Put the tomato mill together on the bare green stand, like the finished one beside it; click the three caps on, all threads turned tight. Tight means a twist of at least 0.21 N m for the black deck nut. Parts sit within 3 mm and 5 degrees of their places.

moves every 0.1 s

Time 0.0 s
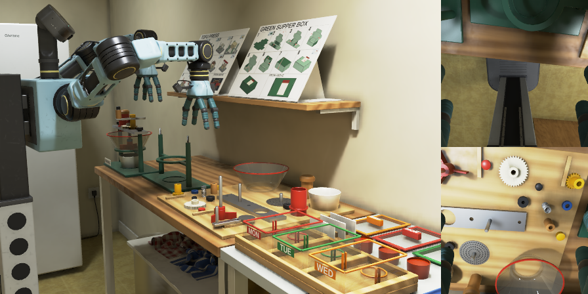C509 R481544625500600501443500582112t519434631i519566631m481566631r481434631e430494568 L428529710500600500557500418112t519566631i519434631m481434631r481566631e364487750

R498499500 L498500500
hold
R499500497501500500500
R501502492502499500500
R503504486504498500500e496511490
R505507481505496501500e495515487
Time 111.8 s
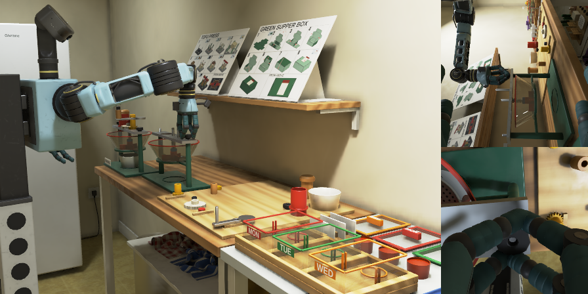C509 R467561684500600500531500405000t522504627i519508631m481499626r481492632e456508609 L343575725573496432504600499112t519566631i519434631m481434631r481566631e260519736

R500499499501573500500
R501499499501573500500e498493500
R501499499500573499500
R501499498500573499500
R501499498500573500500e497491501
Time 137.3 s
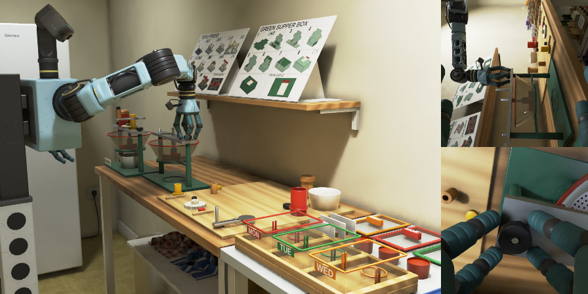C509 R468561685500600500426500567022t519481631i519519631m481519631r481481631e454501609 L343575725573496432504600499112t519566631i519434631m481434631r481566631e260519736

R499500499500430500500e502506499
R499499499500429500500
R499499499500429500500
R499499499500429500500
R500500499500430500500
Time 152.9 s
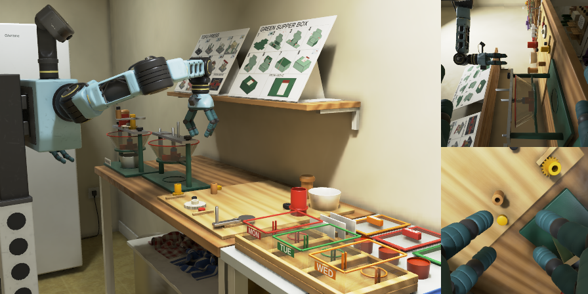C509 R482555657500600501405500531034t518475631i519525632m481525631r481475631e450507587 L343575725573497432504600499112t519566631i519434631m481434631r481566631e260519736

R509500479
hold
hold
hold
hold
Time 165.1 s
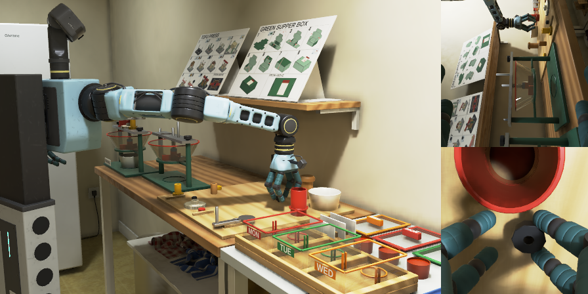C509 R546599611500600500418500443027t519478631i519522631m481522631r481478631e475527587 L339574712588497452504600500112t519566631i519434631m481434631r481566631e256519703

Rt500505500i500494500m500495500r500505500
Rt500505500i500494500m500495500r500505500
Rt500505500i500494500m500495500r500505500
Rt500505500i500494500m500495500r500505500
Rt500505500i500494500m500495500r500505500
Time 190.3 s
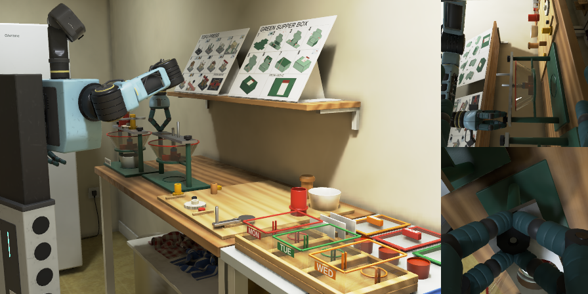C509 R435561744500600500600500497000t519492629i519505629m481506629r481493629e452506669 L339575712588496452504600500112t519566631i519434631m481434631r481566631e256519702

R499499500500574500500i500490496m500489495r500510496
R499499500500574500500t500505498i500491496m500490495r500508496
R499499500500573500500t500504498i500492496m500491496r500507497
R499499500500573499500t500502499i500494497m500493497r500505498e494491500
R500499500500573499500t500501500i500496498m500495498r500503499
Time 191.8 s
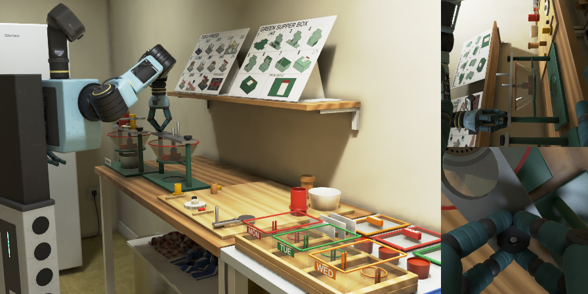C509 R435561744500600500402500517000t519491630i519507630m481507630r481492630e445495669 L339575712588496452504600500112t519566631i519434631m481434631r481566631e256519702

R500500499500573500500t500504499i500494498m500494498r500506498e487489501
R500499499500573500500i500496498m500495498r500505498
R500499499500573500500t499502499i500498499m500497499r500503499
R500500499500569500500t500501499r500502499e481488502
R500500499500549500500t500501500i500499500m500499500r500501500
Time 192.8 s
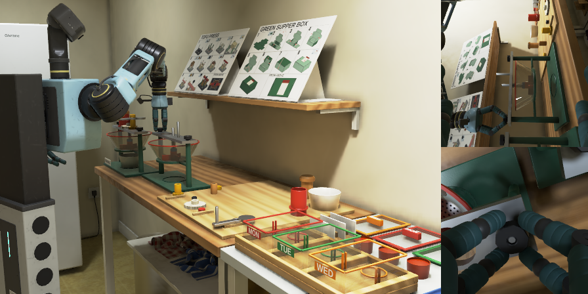C509 R435561744500600500481500598013t519484631i519513630m481514630r481485630e437489669 L339575712588496452504600500112t519566631i519434631m481434631r481566631e256519702

Rt499495500m500508501r500489501
R500499498t500499500i500504500m500503500r500497500
Rr500501500
Ri500499500
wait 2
R500500498501476500500
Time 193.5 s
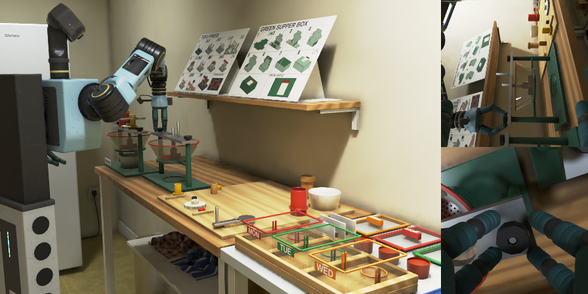C509 R435561744500600500480500598022t519481631i519519631m481519631r481480631e437489669 L339575712588496452504600500112t519566631i519434631m481434631r481566631e256519702

R500500498501451500500e513508499
R500499498500433500500
R501499499500428500500
R501499499500428500500
R500500499500427500500
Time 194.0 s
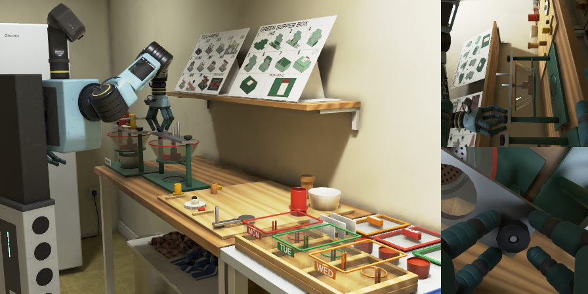C509 R435561744500600500407500538022t519481631i519519631m481519631r481480631e443493669 L339575712588496452504600500112t519566631i519434631m481434631r481566631e256519702

R500500498500427500500
R500500498500427500500
R500499498500427500500
R500499498500427500500
R500499499500427501500
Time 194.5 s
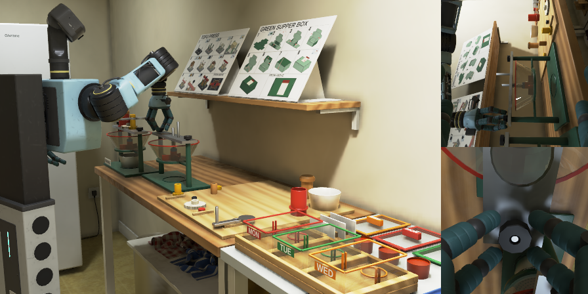C509 R435561744500600500424500435022t519481631i519519631m481519631r481480631e447498669 L339575712588496452504600500112t519566631i519434631m481434631r481566631e256519702

R500500499500427501500
R500500499501427501500
R500500498501427500500e505506500
R500499498501427500500
R500499498500427500500
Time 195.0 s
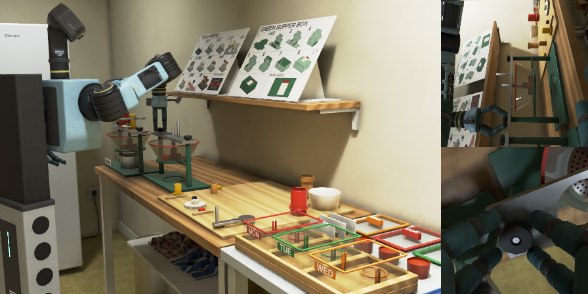C509 R435561744500600500523500403022t519481631i519519631m481519631r481480631e450501669 L339575712588496452504600500112t519566631i519434631m481434631r481566631e256519702

R500499498500427500500
R500500499500427500500
R501500499500427500500
R500500498500427500500
R500499498500427500500
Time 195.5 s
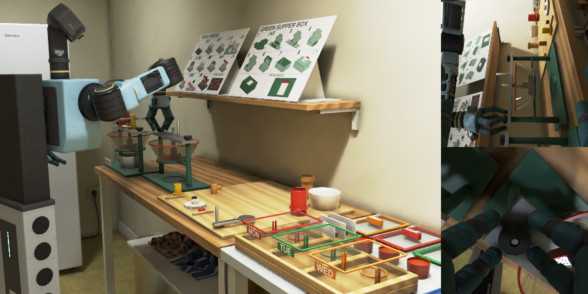C509 R435561744500600500597500476022t519481631i519519631m481519631r481480631e452505669 L339575712588496452504600500112t519566631i519434631m481434631r481566631e256519702

R500499498500427501500e501505502
R500499499500427501500
R500500499500427501500
R500500498500427500500
R501500498500427500500
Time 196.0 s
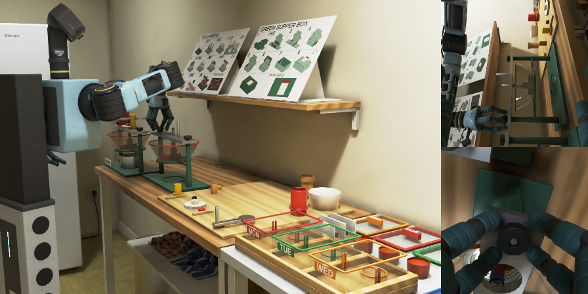C509 R435561744500600500566500575022t519481631i519519631m481519631r481480631e453508670 L339575712588496452504600500112t519566631i519434631m481434631r481566631e256519702

R500499498500427500500
R500499498500431501500t500505500i500495500m500496500r500504500
R500499498500451500500
Rt500505500r500504500
R500500499500492500500t500505500i500495500m500496500r500504500
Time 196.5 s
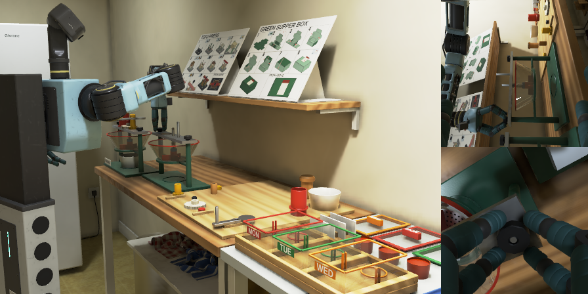C509 R435561744500600500497500600012t519486631i519515631m481516631r481484631e454510670 L339575712588496452504600500112t519566631i519434631m481434631r481566631e256519702

Ri500495500m500496500r500504500
Rm500496500r500504500
Rt500503498i500495498m500496498r500505498
Rt500509496i500487494m500487494r500514494
R500500499500504500500t500507497i500489495m500490496r500511495
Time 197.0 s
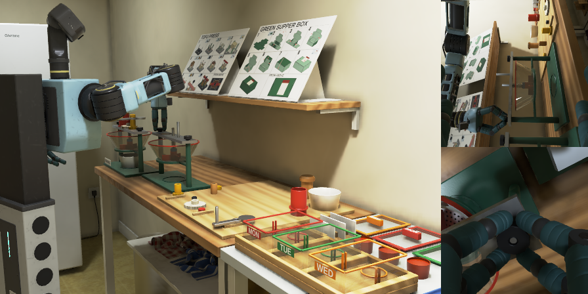C509 R435561744500600500496500600000t519492629i519507629m481508629r481489630e454511670 L339575712588496452504600500112t519566631i519434631m481434631r481566631e256519702

R500499499501524500500t500507497i500489495m500491496r500512495
R500499499501548500500t499507497i500491495m500491496r500511495e498493500
R500499498500565500500i500491495
R500499498500571500500t499508496i500490495m500490495r500511495
R500499499500573500500t500510496i500488494m500488494r500513494
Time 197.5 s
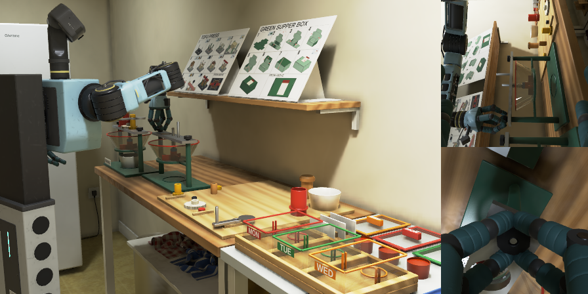C509 R435561744500600500567500575000t519493629i519506628m481507628r481492629e453508669 L339575712588496452504600500112t519566631i519434631m481434631r481566631e256519702

R500499499500573499500i500487494m500487494r500514494
R500499499500573499500r500513494
R499499499500573500500t499508497m500488495
R499499499501573500500t499506497i500490495m500491496r500510495e497490499
R499499499501573500500t499504498i500492497m500493497r500507497
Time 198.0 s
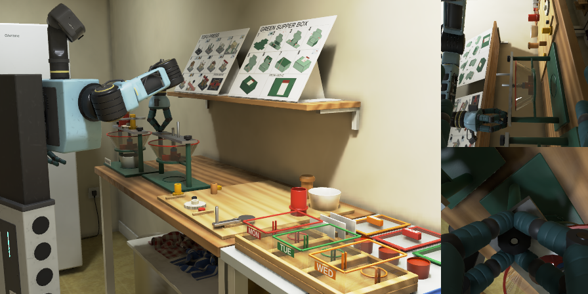C509 R435561744500600500597500475000t519494629i519506629m481507629r481493629e452506669 L339575712588496452504600500112t519566631i519434631m481434631r481566631e256519702

R500499499500573499500t500504499i500495498m500495498r500505498
R500499500500574500500t500503499i500496499m500497499r500503499
R500499500500574500500t500502499i500497499m500498499r500502499
R500499499500573500500t499501500i500498500m500498500r500501500
R500500499500573500500t499500500i500499499m500499500r500499500e493490500
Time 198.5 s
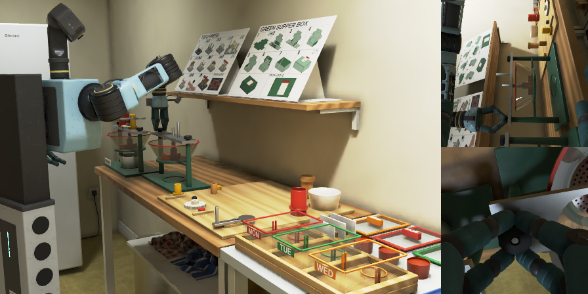C509 R435561744500600500522500403000t519493630i519507630m481509630r481492629e451503669 L339575712588496452504600500112t519566631i519434631m481434631r481566631e256519702

R500500499500573500500i500499500m500500501
R500500499500573499500t500499500i500501500m500501500r500498501
R500500499500573499500r500498501
R500500499500573500500
R500500500500573500500r500498501
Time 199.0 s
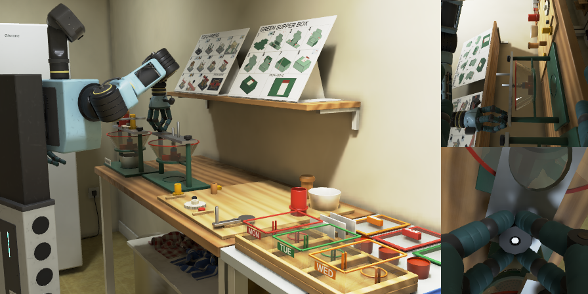C509 R435561744500600500424500435000t519492630i519508630m481510630r481491630e448498669 L339575712588496452504600500112t519566631i519434631m481434631r481566631e256519702

R499500499500573500500i500499500m500499500r500499500
R499500499500573500500t499501500i500498499m500498499r500501499
R499500499500574500500i500497499m500497499e489489501
R500500500500574500500
R500499500500573500500i500499500m500499500r500501500
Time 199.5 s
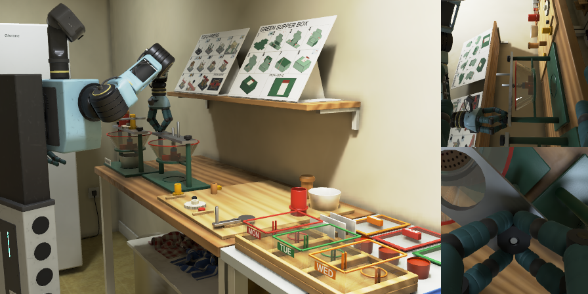C509 R435561744500600500408500539000t519492630i519507629m481508629r481491630e444494669 L339575712588496452504600500112t519566631i519434631m481434631r481566631e256519702

R500499499500573500500
R500500499500572500500t500501499r500501500
R500500499500568500500i500501500m500501500r500501500e481488502
R500500499500549499500t500498500i500503500m500503500r500499500
Rt500494501i500508501m500507501r500494501
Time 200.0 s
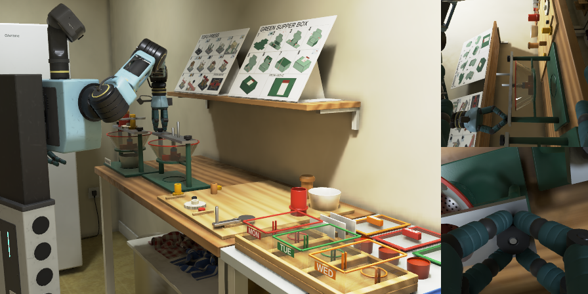C509 R435561744500600500477500597001t519490630i519508629m481509630r481490630e438490669 L339575712588496452504600500112t519566631i519434631m481434631r481566631e256519702

R500499499500509500500t500491501i500511502m500510502r500491501
Rt500491501i500511502r500491501
Rt500495500i500507501r500492501
Rr500496500
Ri500501500r500499500
Rm500501500
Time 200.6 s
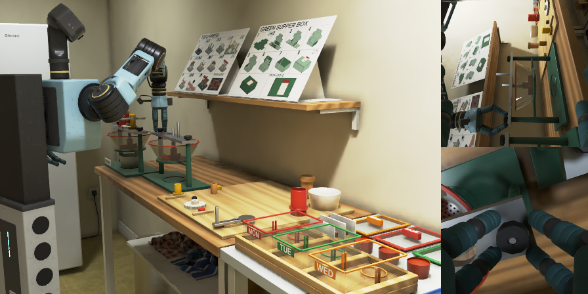C509 R435561744500600500480500598022t519481631i519519631m481519631r481480631e437490669 L339575712588496452504600500112t519566631i519434631m481434631r481566631e256519702

Rr500501500
hold
R500500498
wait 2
R500499498501477500500
R500499498501453500500
R500499498500435500500
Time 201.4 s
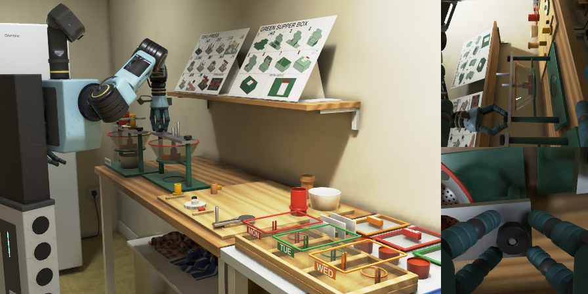C509 R435561744500600500450500587022t519481631i519519631m481519631r481481631e439490669 L339575712588496452504600500112t519566631i519434631m481434631r481566631e256519702

R501500499500430500500
R501500499500429500500
R501500499500429500500
R500499498500429500500
R500499498500430500500
